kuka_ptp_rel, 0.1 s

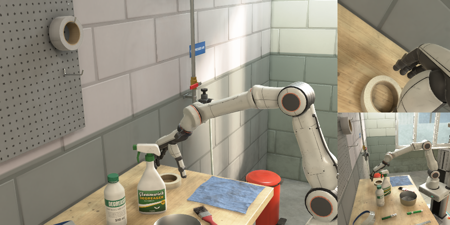R joints 35 13 98 -7 38 -14, 608 -347 64, -1 0 -100, 84 -54 -1, 134, tips 21 -11 176, 30 144 178, 6 144 178, -18 145 173, -40 144 148. Torso joints 413. Camera 536 1287 798, 3 -96 -28, -100 -2 -4

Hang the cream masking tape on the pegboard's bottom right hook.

PTP_REL {A1 0.01, A2 0.43, A3 0.43, A4 0.34, A5 -1.00, A6 0.19}
GRIP(133.8)
